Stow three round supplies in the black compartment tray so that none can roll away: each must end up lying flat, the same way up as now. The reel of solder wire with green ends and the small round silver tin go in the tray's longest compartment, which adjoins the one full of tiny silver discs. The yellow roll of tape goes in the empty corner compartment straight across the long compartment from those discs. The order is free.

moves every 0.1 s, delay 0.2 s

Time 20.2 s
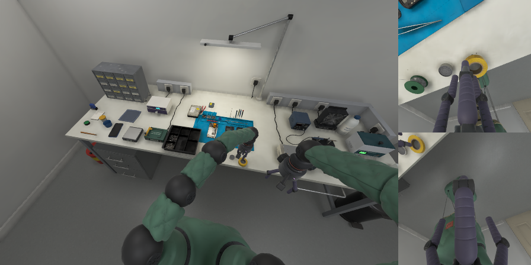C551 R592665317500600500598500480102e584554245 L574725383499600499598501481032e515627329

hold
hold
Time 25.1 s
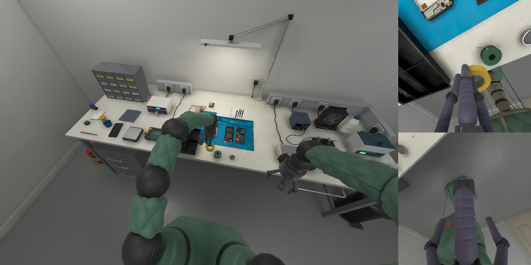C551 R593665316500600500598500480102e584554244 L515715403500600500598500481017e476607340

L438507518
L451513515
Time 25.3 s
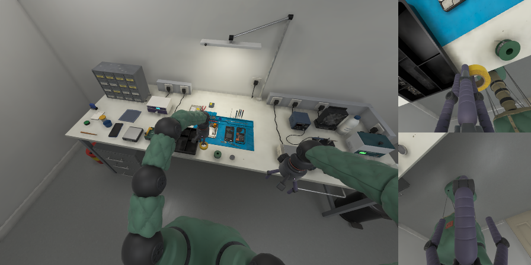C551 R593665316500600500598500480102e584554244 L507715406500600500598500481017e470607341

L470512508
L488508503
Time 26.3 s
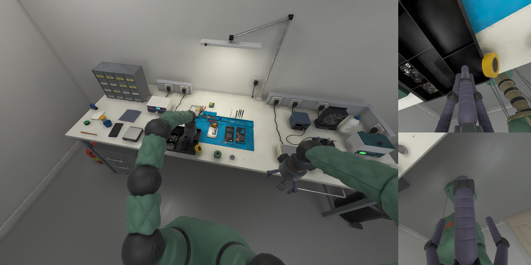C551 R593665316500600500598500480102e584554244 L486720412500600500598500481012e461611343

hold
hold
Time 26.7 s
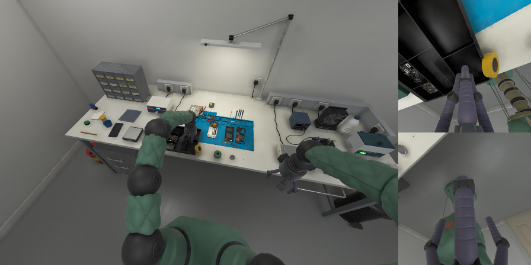C551 R593665316500600500598500480102e584554244 L486719412500600500598500481012e461611343

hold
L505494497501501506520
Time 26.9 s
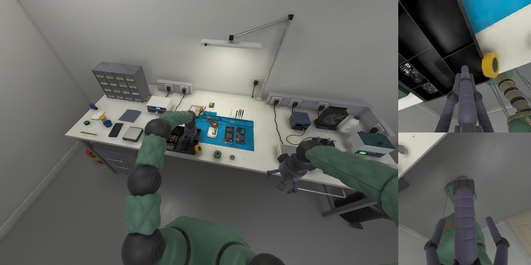C551 R593665316500600500598500480102e584554244 L486719412500600500598500481012e461611343

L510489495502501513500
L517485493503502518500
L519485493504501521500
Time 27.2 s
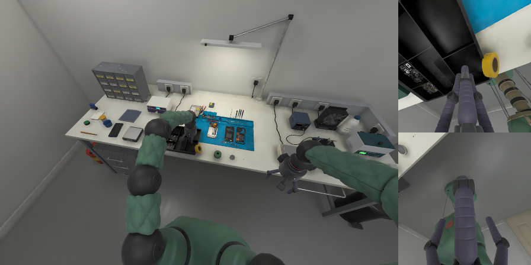C551 R593665316500600500598500480102e584554244 L487719412499600500598501481012e461611343

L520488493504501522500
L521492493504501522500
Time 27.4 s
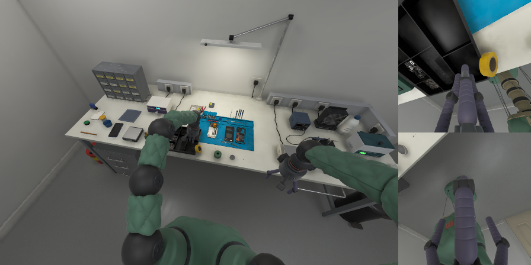C551 R593665316500600500598500480102e584554244 L489717411489599501597511480022e466610342

L522497492504502521500
L522500492504502521500
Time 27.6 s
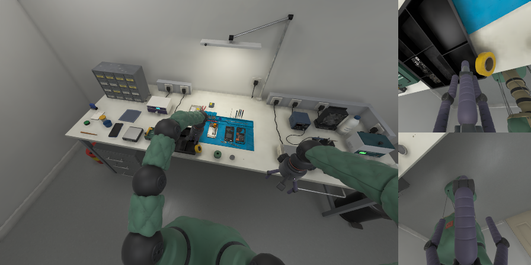C551 R593665316500600500598500480102e584554244 L492715410480598503596521480032e472610341

L521504492504502521500
L521506493504502522500
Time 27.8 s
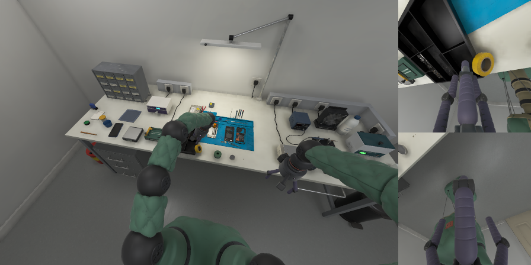C551 R593665316500600500598500480102e584554244 L496714409465593506591536480032e479612341

L521507493504502522500
L520508493504502521500
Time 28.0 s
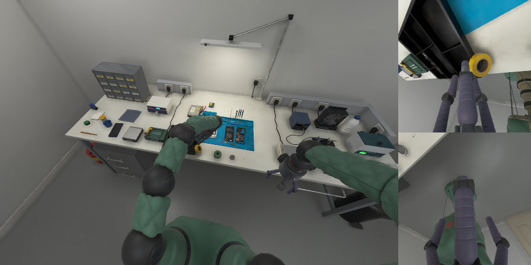C551 R593665316500600500598500480102e584554244 L500715408453588508586547479032e486616340

L515510494504502521500
L508513495504502520500
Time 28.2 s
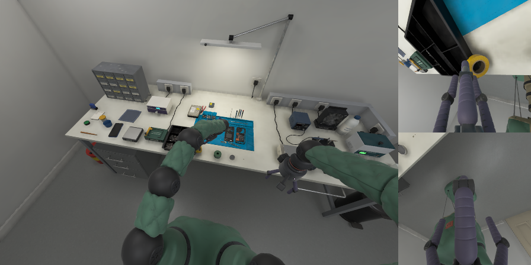C551 R593665316500600500598500480102e584554244 L504716407443581511579558479032e493623339

L498514498503501517500
L490513500503501513500
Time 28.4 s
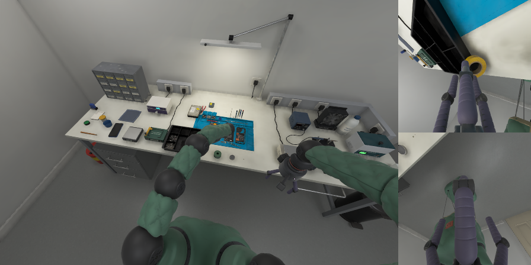C551 R593665316500600500598500480102e584554244 L507718406433573513571568480032e500631338

L489508501
hold
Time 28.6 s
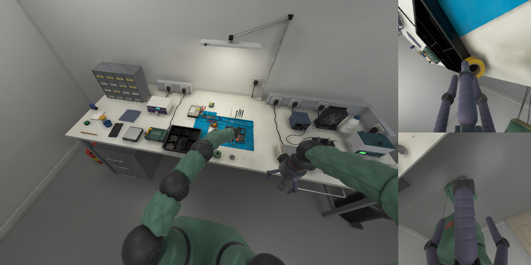C551 R592665316500600500598500480102e584554244 L508721406426565515563576481032e504639336

hold
hold
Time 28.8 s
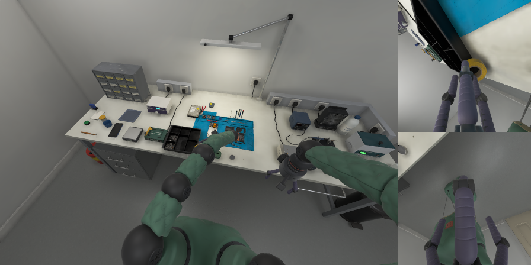C551 R592665316500600500598500480102e584554244 L506723406422561516558579481032e505644336

hold
hold
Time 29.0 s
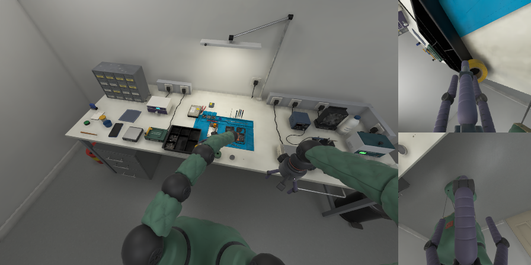C551 R592665316500600500598500480102e584554244 L505723406422560516558580482032e505644336

L492503500500500500500
L486508502
L483510503
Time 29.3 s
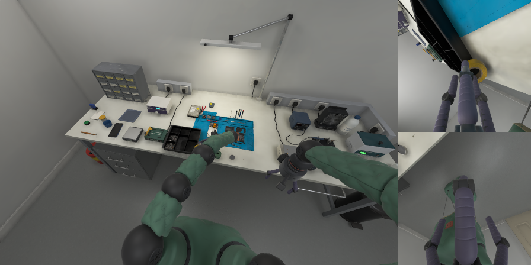C551 R592665316500600500598500480102e584554244 L505723406422560516558580482032e505645336

L486509502
L491504500
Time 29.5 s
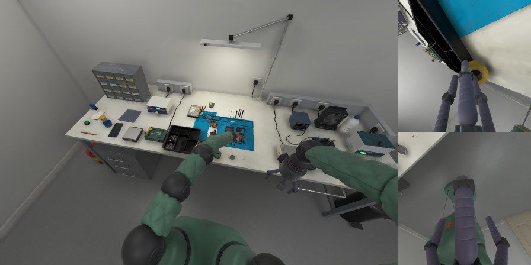C551 R592665316500600500598500480102e584554244 L503725407422560516557580482032e504645336

hold
hold
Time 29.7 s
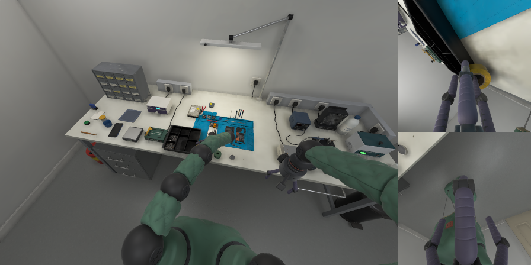C551 R592665316500600500598500480102e584554244 L501727407422560516557580482032e503646337

hold
L499499499500500500480
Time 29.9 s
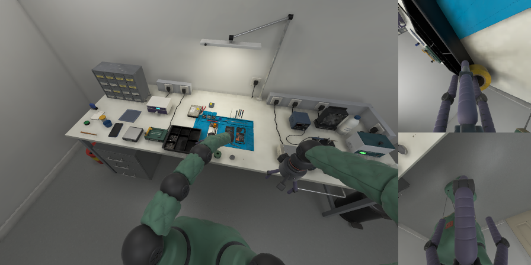C551 R592665316500600500598500480102e584554244 L500727407422560516557580482032e502646337

hold
hold
hold
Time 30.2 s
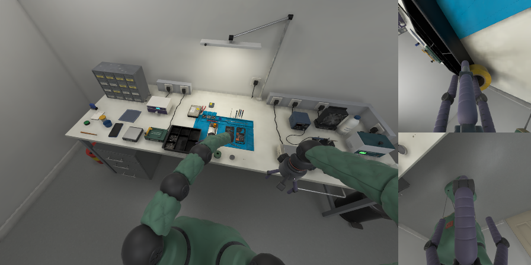C551 R592665316500600500598500480102e584554244 L500727407422560516557580482032e502646337

L498498499
hold
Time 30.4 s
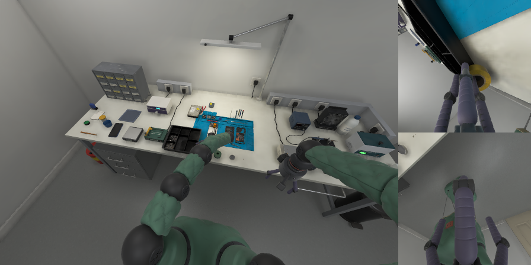C551 R592665316500600500598500480102e584554244 L500727407422560516557580482017e502646337

L498497499
L499491499499501497500
L500485499497502493500
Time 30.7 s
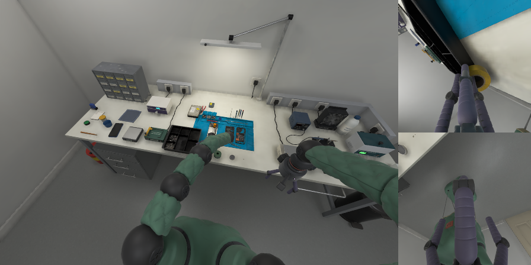C551 R592665316500600500598500480102e584554244 L500727407422560516557580482017e502646337

L501480499496503487500
L502479498494504483500
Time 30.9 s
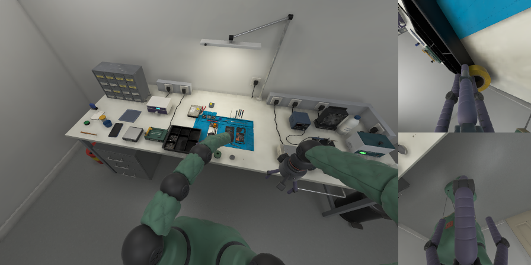C551 R592665316500600500598500480102e584554244 L500727407422560516558580481017e502645337

L501480499493504481500
L499481499493505480500
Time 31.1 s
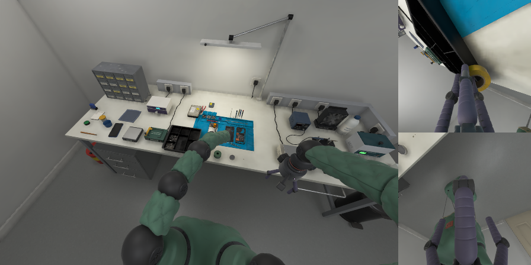C551 R592665316500600500598500480102e584554244 L501724407426565516562576479017e499638338

L495483501493505479500
L491486502493505479500
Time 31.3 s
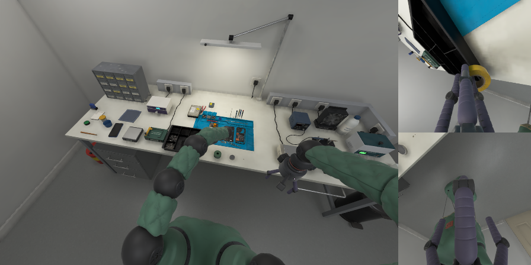C551 R592665316500600500598500480102e584554244 L501721407434573516569568474017e496629339

L488491504493505479500
L485495505493505480500
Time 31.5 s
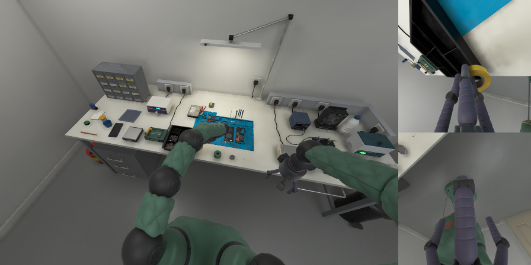C551 R592665316500600500598500480102e584554244 L501718407443581514575558470017e491621340

L484499505493505480500
L484500506493505480500
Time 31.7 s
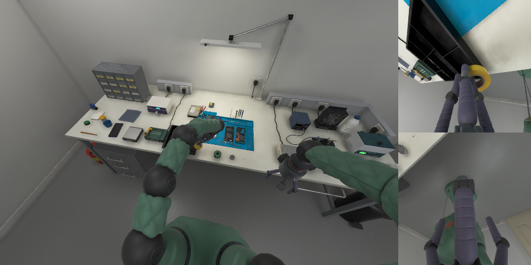C551 R593665316500600500598500480102e584554244 L499716408454588512581547465017e485615340

L483501506493505480500
L483501505493505480500
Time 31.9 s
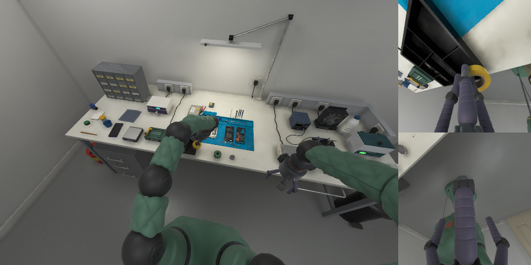C551 R593665316500600500598500480102e584554244 L497716409465593510585536461017e479612341

L483502505493505480500
L484503505494504481500
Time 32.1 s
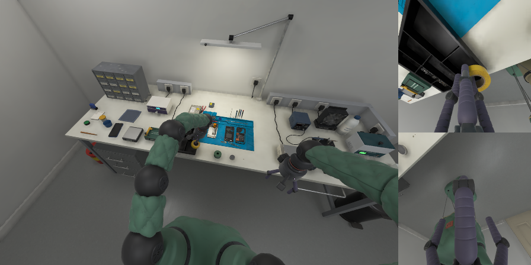C551 R593665316500600500598500480102e584554244 L494717410476597507587525457017e473610341

L483507506496503486500
L484510506
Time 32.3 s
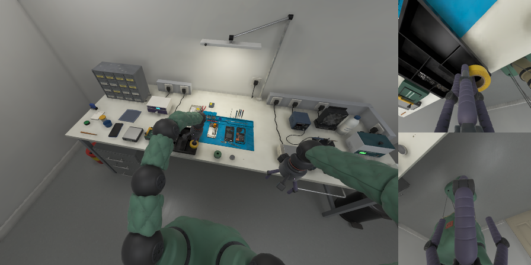C551 R593665316500600500598500480102e584554244 L492718411488599503588513454017e467610342

L489509503
L494505501
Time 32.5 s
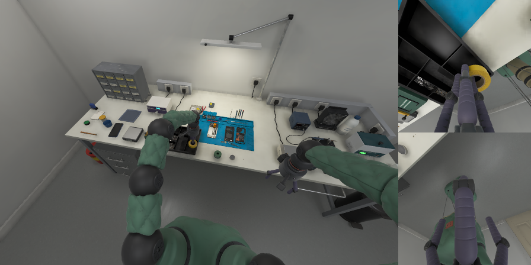C551 R593665316500600500598500480102e584554244 L489719412498600501588502452017e463611343

hold
hold
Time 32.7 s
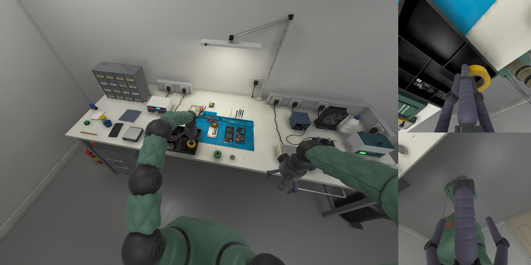C551 R593665316500600500598500480102e584554244 L487721413500600500587500451017e461613343

hold
hold
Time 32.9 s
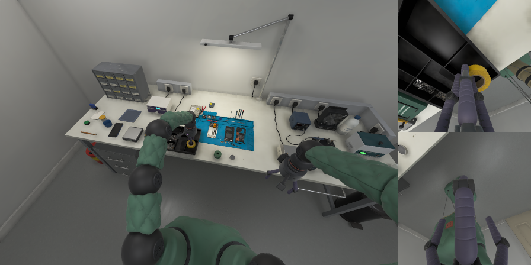C551 R593665316500600500598500480102e584554244 L486721413500600500587500451017e461613343

hold
L500498499
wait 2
L501508499
L501517499
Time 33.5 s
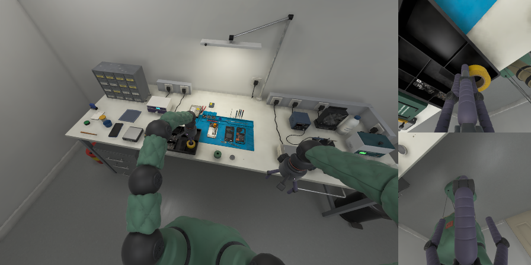C551 R593665316500600500598500480102e584554244 L486721413500600500587500451017e461613344

L501525498
L500526499
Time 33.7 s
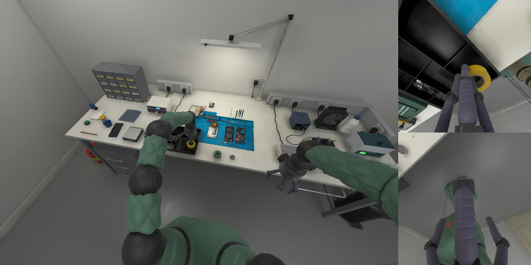C551 R593665316500600500598500480102e584554244 L486723414500600500587500451017e461613344

L500522499
L499515499500500500510
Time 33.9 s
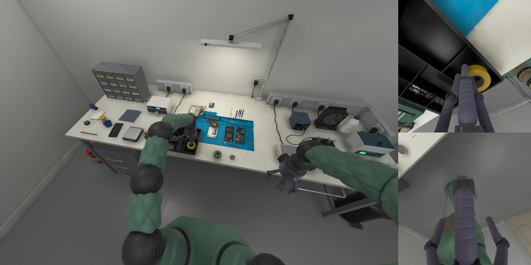C551 R593665316500600500598500480102e584554244 L487727413500600500587500451017e462617344

L500508499500500500509
hold
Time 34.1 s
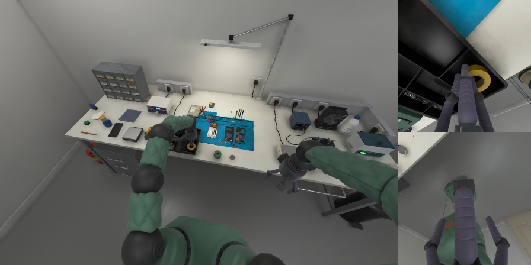C551 R593665316500600500598500480102e584554244 L487731413500600500587500451017e462620345

hold
hold
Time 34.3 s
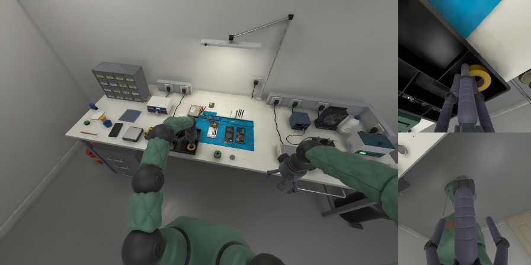C551 R593665316500600500598500480102e584554244 L487733413500600500587500451025e462622345

hold
hold
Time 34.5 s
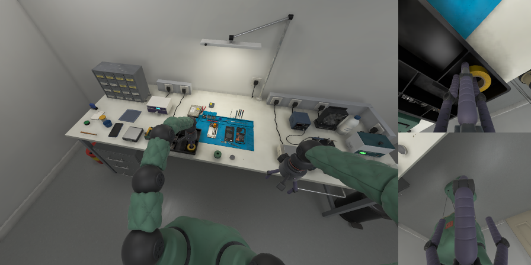C551 R593665316500600500598500480102e584554244 L487733413500600500587500451026e462622346

hold
L499484499
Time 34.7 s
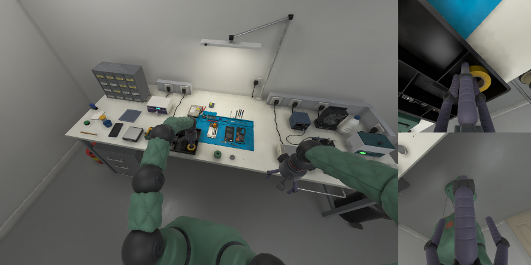C551 R593665316500600500598500480102e584554244 L487733413500600500587500451026e462622346

L501471498
L507460496
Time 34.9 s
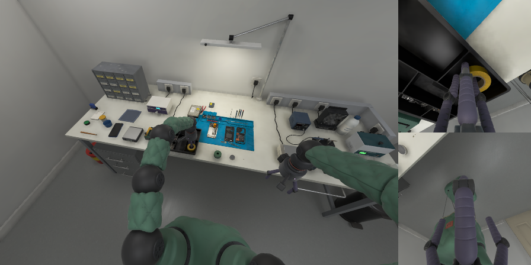C551 R593665316500600500598500480102e584554244 L487733413500600500587500451026e462622346

L517460491500500500524
L534468486
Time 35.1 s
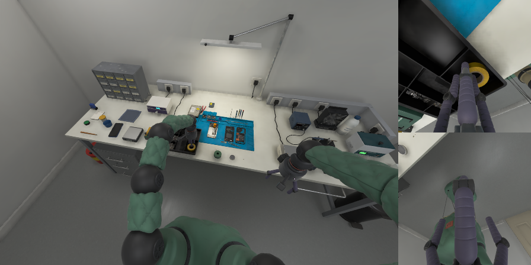C551 R593665316500600500598500480102e584554244 L487728413500600500587500451026e462619345

L550477481
L560487477
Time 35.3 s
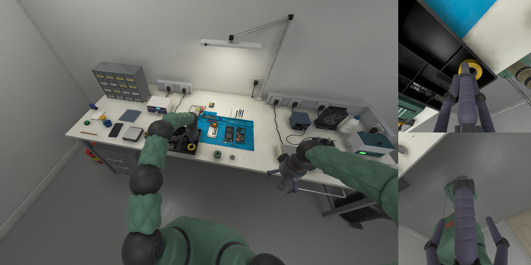C551 R593665316500600500598500480102e584554244 L490721412500600500587500451026e463614344

L564492475
L564495475
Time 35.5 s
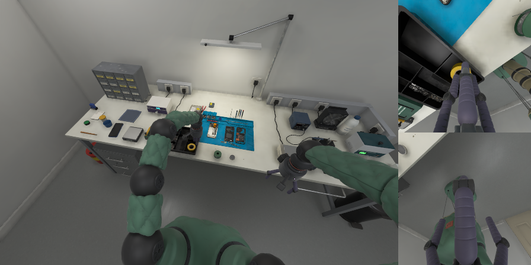C551 R593665316500600500598500480102e584554244 L499718409500600500587500451031e466610342

L565496474500499499500
L565496475
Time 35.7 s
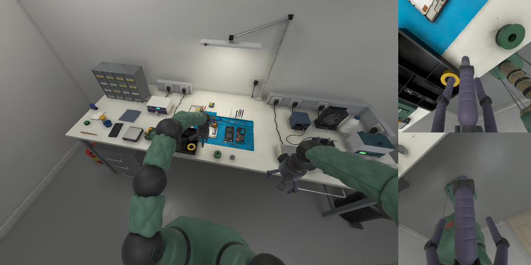C551 R593665316500600500598500480102e584554244 L507717406499600500587501451050e472609341

L565496475
L564496475
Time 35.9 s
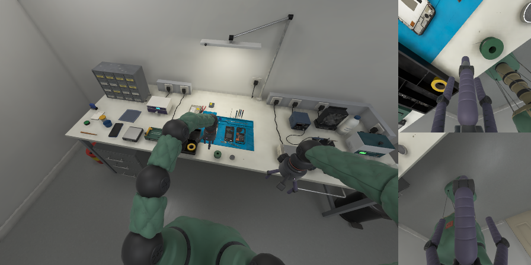C551 R593665316500600500598500480102e584554244 L521716401500600500588500452050e478608340

L564497475
L564501475500499500500
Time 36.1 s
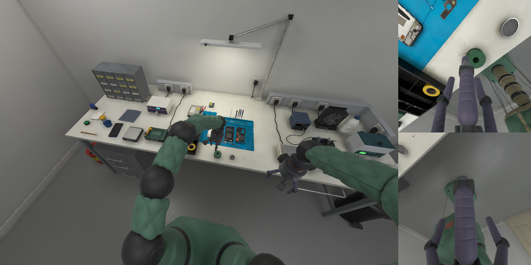C551 R593665316500600500598500480102e584554244 L532716397500600500588500452050e485609338

L561507476
L549519481
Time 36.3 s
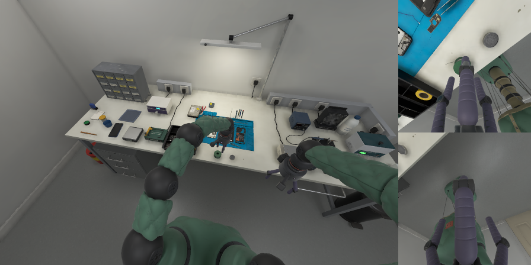C551 R593665316500600500598500480102e584554244 L543716393500600500588500452050e492610336

L535530486
L518536491
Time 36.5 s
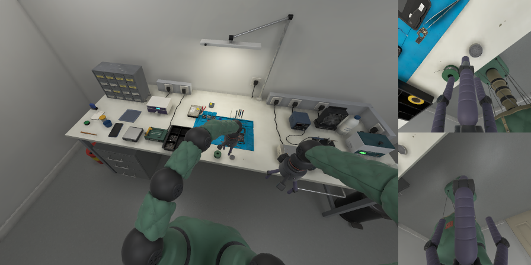C551 R592665316500600500598500480102e584554244 L553717389499600500588501453050e499613334

L507533495
L501521498
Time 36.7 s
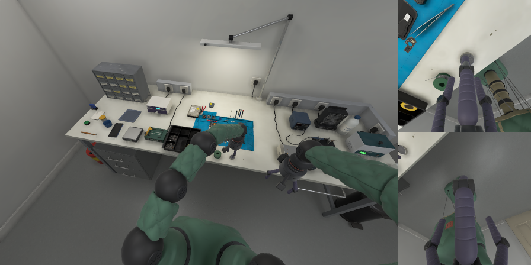C551 R592665316500600500598500480102e584554244 L559723387499600500588501453050e504618333

L499510500
hold
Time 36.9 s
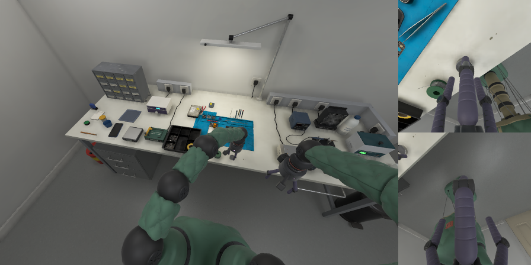C551 R592665316500600500598500480102e584554244 L560729387499600500588501453050e507623333

hold
hold
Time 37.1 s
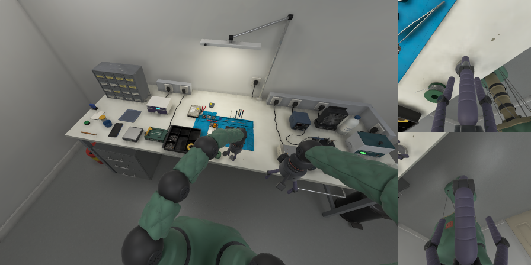C551 R592665316500600500598500480102e584554244 L561731387499600500588500453050e507625333

hold
hold
L498498499
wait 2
L498503499
